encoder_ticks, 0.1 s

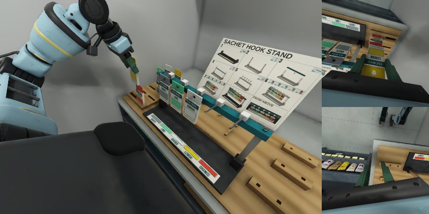R joints 120 38 -60 120 -73 115 -114, 392 -163 1069, 0 0 -100, -34 94 0, 32. L joints 148 98 -87 117 93 -100 19, 384 515 1082, 38 1 -92, 0 100 1, 54. Torso joints 386. Base. Head 51 41. Camera 174 66 1297, 47 58 -66, 78 -63 0
3408,2477,1360,3415,1217,3359,756,32,3733,3160,1062,3379,3110,909,2265,54,386,0,0,2048,2632,2520

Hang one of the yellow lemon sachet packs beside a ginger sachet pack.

3408,2478,1360,3415,1217,3359,755,32,3715,3128,1080,3465,3134,919,2386,44,386,0,0,2048,2631,2520
